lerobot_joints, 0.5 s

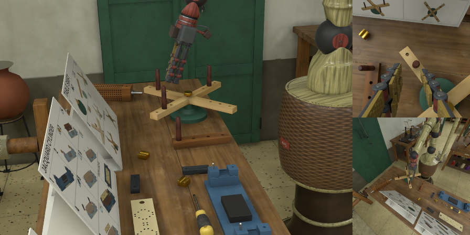R joints 14 -2 30 103 10 30 -22, 586 -118 983, 34 0 -94, -1 -100 0, 34. Torso joints 151. Base. Camera 1078 1466 1536, -28 -88 -39, -95 32 -3
{"j1.pos": 14.4, "j2.pos": -2.0, "j3.pos": 29.6, "j4.pos": 103.2, "j5.pos": 9.7, "j6.pos": 30.1, "j7.pos": -21.5, "grip.pos": 26, "t1.pos": 151.1, "forward.pos": 0.0, "left.pos": 0.0, "turn_left.pos": 0.0}

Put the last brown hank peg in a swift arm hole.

{"j1.pos": 2.1, "j2.pos": -5.3, "j3.pos": 31.7, "j4.pos": 109.5, "j5.pos": 0.5, "j6.pos": 24.5, "j7.pos": 1.1, "grip.pos": 29, "t1.pos": 151.0, "forward.pos": 0.1, "left.pos": 0.0, "turn_left.pos": 0.0}
